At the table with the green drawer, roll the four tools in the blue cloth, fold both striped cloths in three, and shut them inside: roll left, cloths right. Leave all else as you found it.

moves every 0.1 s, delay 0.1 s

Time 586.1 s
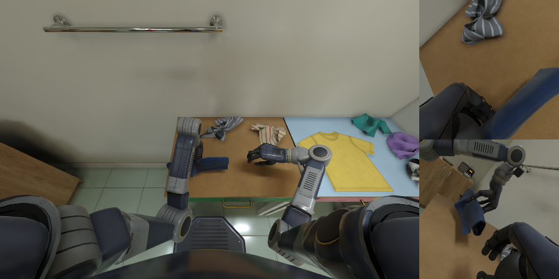C555 R552646317457589514415454528024t515527624i524567625m506566625r490540566l479539559e562635244 L490649319500587451499451413031t516486624i521440627m504441628r487439621l473450609e474630257 E500554

L497497507506508498500
L496497509507509498500
L496497509507510497500t501478497
L496497508507510497500t501476496i499517494m501512495
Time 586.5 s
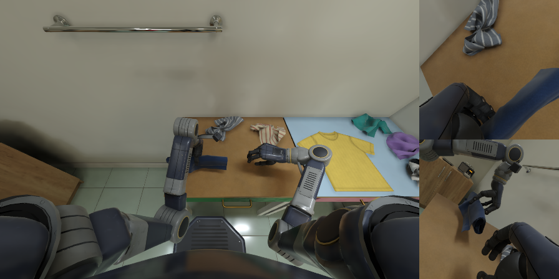C555 R552646317457589514415454528024t515527624i524567625m506566625r490540566l479539559e562635244 L489648323496591460486459410031t516486624i521440627m504441628r487439621l473450609e473630256 E500554

L496498508508510498500t501474496i499518494
L496498509508510498500t501473495i499518493
L496497509507510497500
L496497509507510497500
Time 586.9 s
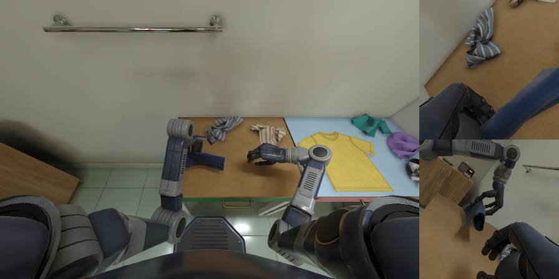C555 R552646317457589514415454528024t515527624i524567625m506566625r490540566l479539559e562635244 L487648328494596471470471409031t516486624i521440627m504440628r487439621l473450609e470631255 E500554

L496498509508510498500
L496498508508510498500
L496497508508510497500
L496497509508510497500
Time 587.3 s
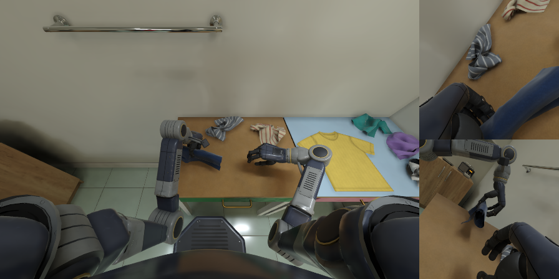C555 R552646317457589514415454528024t515527624i524567625m506566625r490540566l479539559e562635244 L486647332494598483455482412031t516485624i521439627m504440628r487439621l473450609e468632255 E500554

L496498509507510497500
L496499508506510497500
L496500507505510496500
L496500506504511495500
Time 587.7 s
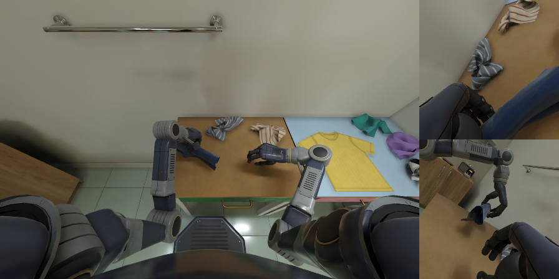C555 R552646317457589514415454528024t515527624i524567625m506566625r490540566l479539559e562635244 L485646336497600493443492418031t516485624i521439627m504440628r487439621l473450609e466632255 E500554

L497500506504511495500
L498500506503511494500m500513494
L497501506503511494500
L497501506503511495500
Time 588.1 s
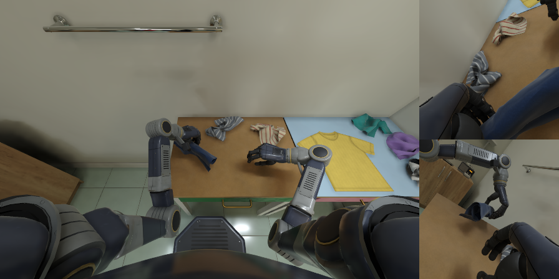C555 R552646317457589514415454528024t515527624i524567625m506566625r490540566l479539559e562635244 L484647340505600499428503431031t516485624i521439627m503440628r487439621l473450609e465632257 E500554

L497501506503511495500
L497500506503511494500e504495512
L497500506503511494500
L497501506503511494500
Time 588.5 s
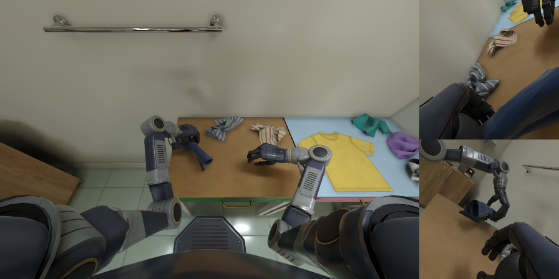C555 R552646317457589514415454528024t515527624i524567625m506566625r490540566l479539559e562635244 L483648344514599502418513445031t516485624i521439627m503440628r487439621l473450609e466631262 E500554

L497501506503511495500
L497501506503511495500
L497501506503511495500
L497501506503511494500
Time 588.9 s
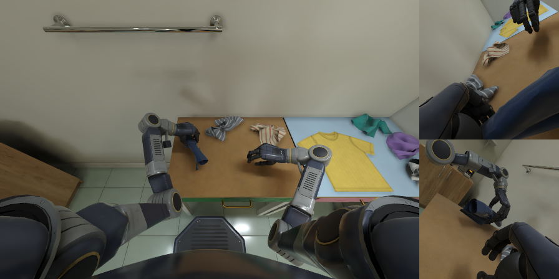C555 R552646317457589514415454528024t515527624i524567625m506566625r490540566l479539559e562635244 L482649347523597503411522460031t516485624i521439627m503440628r487439621l473450609e466628268 E500554

L497501506503511494500
L497501506503511495500
L497500506503511495500
L497501506503511495500
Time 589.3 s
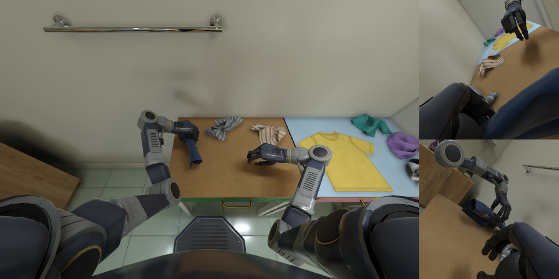C555 R552646317457589514415454528024t515527624i524567625m506566625r490540566l479539559e562635244 L482649350531595503408531477031t516485624i521439627m502440628r487439621l473450609e464625275 E500554

L497501506503511495500
L497501506502510495500
L497500506502509495500
L498500504502507496500
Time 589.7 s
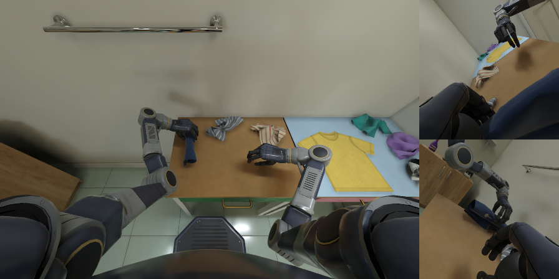C555 R552646317457589514415454528024t515527624i524567625m506566625r490540566l479539559e562635243 L481650353539592501408539494031t516485624i521439627m502440628r487439621l473450609e461621283 E500554

L499500502502504498500
L500499500501502499500
hold
hold
